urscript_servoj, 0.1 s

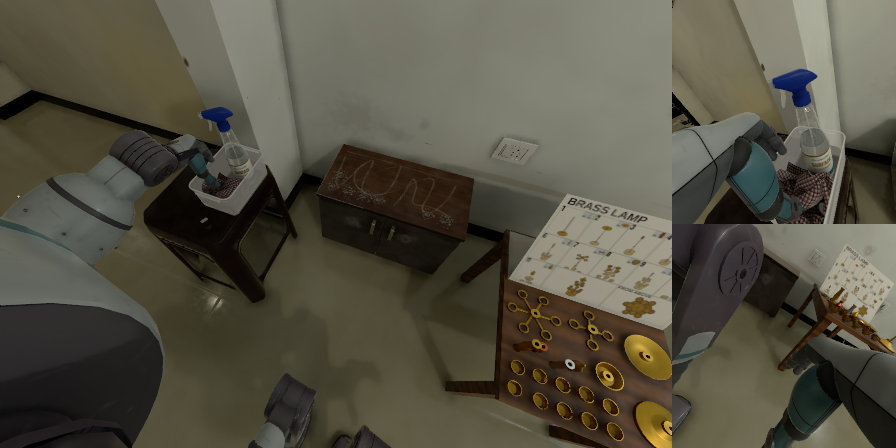R joints -32 17 3 117 -9 -12 26, 107 -302 341, 1 0 -100, 100 0 1, 119, tips 21 -14 152, 30 130 154, 6 130 155. L joints 1 45 31 125 19 -69 69, 511 618 661, 26 -3 -97, -56 -82 -12, 72, tips 21 -11 153, 30 -104 155, 6 -104 154. Torso joints 278. Base. Head 30 58. Camera 238 34 1212, 46 26 -85, 50 -87 0
servoj([-0.5637, 0.2982, 0.0478, 2.0353, -0.1651, -0.2030, 0.4604]) # right
rq_move(0) # right
set_thumb([0.021, -0.014, 0.152]) # right
set_index([0.030, 0.130, 0.154]) # right
set_middle([0.006, 0.130, 0.155]) # right
servoj([0.0121, 0.7773, 0.5487, 2.1896, 0.3400, -1.2005, 1.1980]) # left
rq_move(100) # left
set_thumb([0.021, -0.011, 0.153]) # left
set_index([0.030, -0.104, 0.155]) # left
set_middle([0.006, -0.104, 0.154]) # left
set_torso([0.278])
set_base([0.000, 0.000, 0.0000])
set_head([0.5237, 1.0140])

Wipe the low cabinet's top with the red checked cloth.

servoj([-0.5638, 0.2984, 0.0479, 2.0350, -0.1648, -0.2021, 0.4607]) # right
servoj([0.0949, 0.8456, 0.4287, 2.1938, 0.2106, -1.4078, 1.2550]) # left
set_thumb([0.022, -0.012, 0.153]) # left
set_middle([0.005, -0.105, 0.154]) # left
set_head([0.5219, 1.0142])
